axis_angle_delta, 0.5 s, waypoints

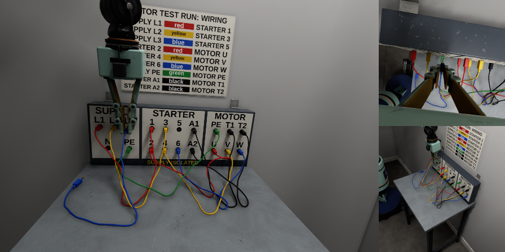R 677 -251 169, 13 5 -99, 41 -91 1, 12. Base. Camera 155 -617 337, 93 27 -24, 29 -95 7

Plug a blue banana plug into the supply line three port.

position: 1.9 0.8 -0.1; rotation: -0.29 0.95 0.13 0.1; gripper: 0.0
base: 0.0 0.0 0.0
